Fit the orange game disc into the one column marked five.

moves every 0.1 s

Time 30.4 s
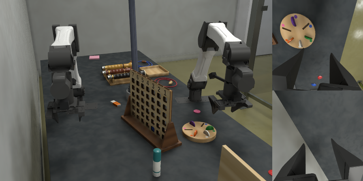C523 R436627473501600502599499511075 L583629490499600501599501512075

L500500500500500500496
L498499498498497498500
L496498494495492494496
L490497490491486490500
L483496488488481488496
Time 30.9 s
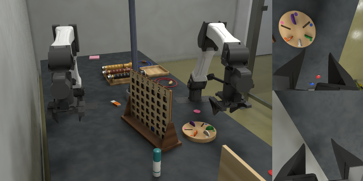C523 R436627473501600502599499511075 L581630489503600499598497517063

L476494487485477487500
L473493485482475487496
L474495484481473488500
L475497484480472490496
L476499484480472491500
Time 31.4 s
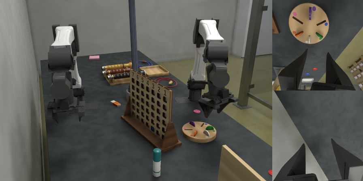C523 R436627473501600502599499511075 L570630486517598486591490541055

L476500484479472493496
L476500483478472494500
L476502483477472495496
L477503484478473496500
L480505486480475497496
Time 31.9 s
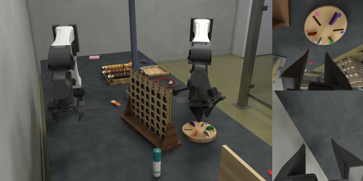C523 R436627473501600502599499511075 L561633483529592475576494564043

L484509489484479497500
L489514494490484497500
L494513497494489498500
hold
hold
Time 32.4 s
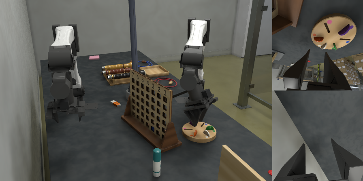C523 R436627473501600502599499511075 L557636482534589471566499575043

hold
L500506499499497498500
L500512499499495499500
L499519499498492499500
L498527500498489500500
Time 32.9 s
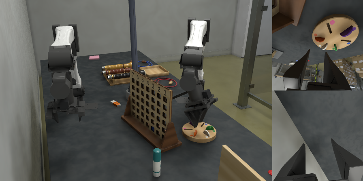C523 R436627473501600502599499511075 L557638481535589471563501578043

L497532502499488500500
L497532502499489500500
L497529501499491500500
L498524500
L499520499499496499500
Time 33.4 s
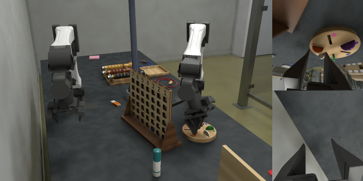C523 R436627473501600502599499511075 L556646483537589474554502584043

L500517500
L500515500
L501513501501499498500
hold
hold
hold
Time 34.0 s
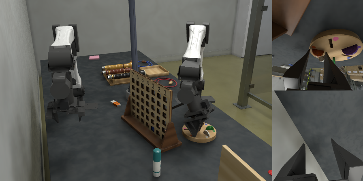C523 R436627473501600502599499511075 L556648482537589474553502585043

L500509501501499498485
hold
L500509501
L500509501501500499495
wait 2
L499498502
L499480504501501500500
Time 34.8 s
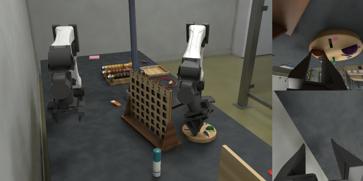C523 R436627473501600502599499511075 L556648482538589474553502585031

L499462506501506501500
L499445507501514504500
L498434508501521506500
L496431509500527507500
L494437511501530507500
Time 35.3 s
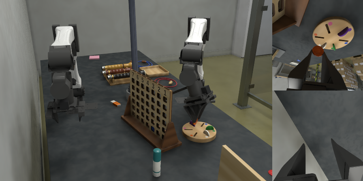C523 R436627473501600502599499511075 L555631483530590468566505575031

L492446514502532505500
L489453517502533504500
L487455518501534503500
L485455518500534503500
L483455517498534503500
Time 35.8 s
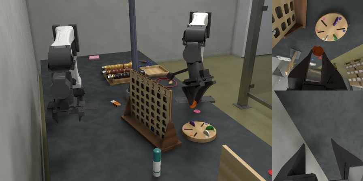C523 R436627473501600502599499511075 L552616487514591461587508549031

L480456516497534502500
L478459517497534502500
L478461518497534501500
L478463518496533500500
L478465518496532500500
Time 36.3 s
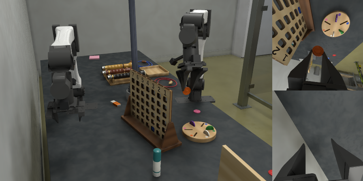C523 R436627473501600502599499511075 L545604491497589455598511515031

L477466518495532500500
L476469516496532499500
L475475514497532499500
L474479513498532498500
L474482513498532498500
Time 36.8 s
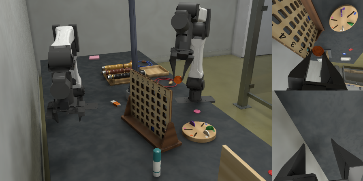C523 R436627473501600502599499511075 L536594495482586453597510480031

L474485513499532497500
L473487514499532497500
L472488515498532497500
L472489516498532497500
L471490516498532497500
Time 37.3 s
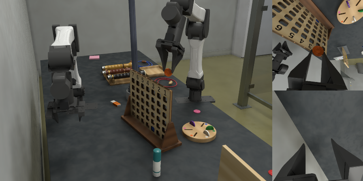C523 R436627473501600502599499511075 L526588499468585458585506448031

L471491515498532498500
L470493514498531498500
L470495514498531498500
L466495514497529498500
L462496514497527498500
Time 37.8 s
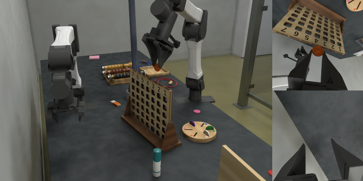C523 R436627473501600502599499511075 L516584503456583466563502422031

L461498515498523499500
L463501514499518499500
L473503511500513499500
L484504507
L492503504
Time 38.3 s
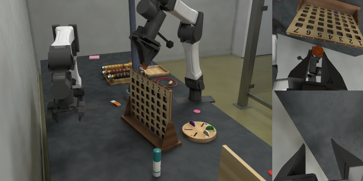C523 R436627473501600502599499511075 L505583507451583473548500412031

hold
hold
L498507500503500496500
L498512499504499494500
L496518496504498493500
L495522495
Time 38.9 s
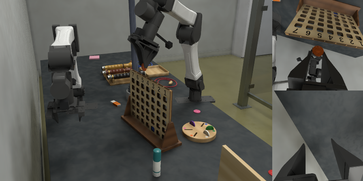C523 R436627473501600502599499511075 L504585506454585474548500412031

L497515498502499496500
L500507501500499499500
L500502502
hold
hold
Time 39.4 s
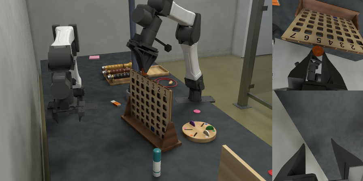C523 R436627473501600502599499511075 L504589506457587476549500413031

hold
L500494501
L501496500
L501498500
L501499500
L501499500
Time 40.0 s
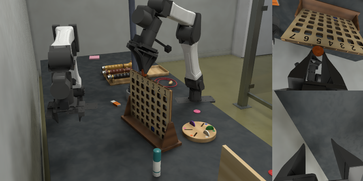C523 R436627473501600502599499511075 L504591506457587476549500413031

L500498500
L500497500
L500497500
hold
L501496500
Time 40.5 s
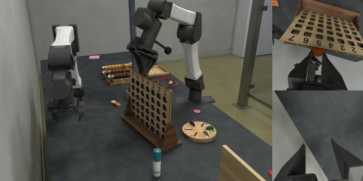C523 R436627473501600502599499511075 L504592506457587476549500413031

hold
hold
L501493501498500502524
hold
hold
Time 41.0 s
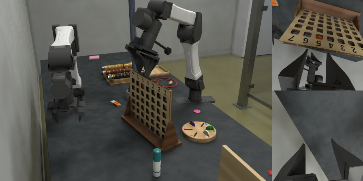C523 R436627473501600502599499511075 L504592506456587476549500413055

hold
L501491501497500502500
L502481500495500504500
L503469500492499507500
L508455503489499510500
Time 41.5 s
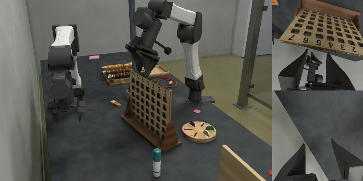C523 R436627473501600502599499511075 L504591506456586475549500413055

L514445507486498512500
L518450510488498511500
L519462510
L514478506
hold
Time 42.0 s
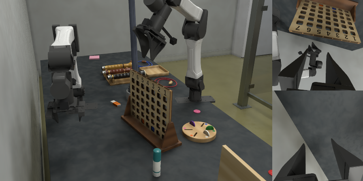C523 R436627473501600502599499511075 L509577509447577465551495414055

L504499500
L503501500500499500500
hold
hold
hold
hold
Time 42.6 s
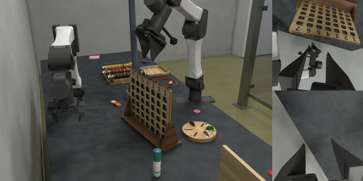C523 R436627473501600502599499511075 L509578509448578465551495414055

hold
hold
hold
hold
hold
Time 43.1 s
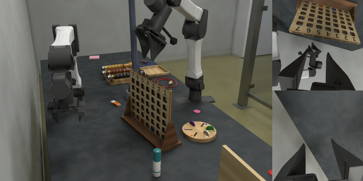C523 R436627473501600502599499511075 L509578509448578465551495414055

hold
hold
hold
hold
hold
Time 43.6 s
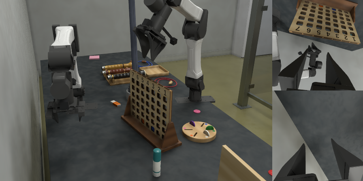C523 R436627473501600502599499511075 L509578509448578465551495414055

done
